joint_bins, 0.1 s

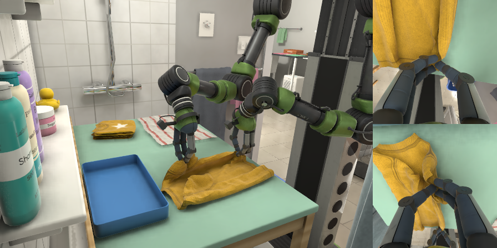R joints -20 27 80 41 -92 113, 587 52 871, 0 6 -100, 7 -100 -6, 0, tips 0 -5 146, 12 6 147, -12 6 147. L joints -22 -10 123 34 -90 127, 368 35 844, 0 -1 -100, 12 -99 1, 0, tips 0 8 145, 12 -3 146, -12 -3 146. Torso joints 602. Base. Camera 895 693 1238, -41 -85 -34, -91 42 3

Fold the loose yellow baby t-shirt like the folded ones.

126 129 125 129 132 127 0 128 128 128 128 128 128 128 128 128 131 127 128 130 128 126 0 128 128 128 128 128 128 128 128 128 128 128 128 128
